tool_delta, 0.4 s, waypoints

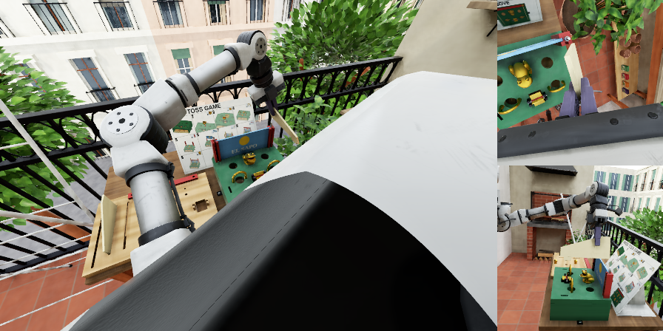R 94 308 566, 38 91 15, 84 -41 35, 5. Base. Camera 638, 0 73 68, 100 0 0

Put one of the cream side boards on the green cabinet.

R500485551498500499495 B500500500
